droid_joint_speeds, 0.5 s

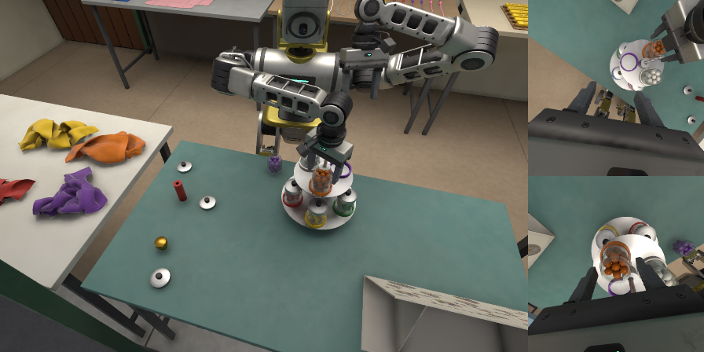R joints 115 -8 -99 66 -63 89 -76, 420 109 229, 0 0 -100, -53 -85 0, 68. L joints 141 50 -78 130 -50 108 -77, 246 181 363, 33 10 -94, 29 -96 0, 68. Torso joints 339. Base. Camera 967 53 832, -64 -13 -76, -18 98 -2

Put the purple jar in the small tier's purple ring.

[0.00, 0.26, 0.01, 0.07, -0.04, 0.07, -0.17, 0.38, 0.00, 0.00, 0.00, 0.00, 0.00, 0.00, 0.00, 0.38, 0.000, 0.000, 0.000, 0.000]
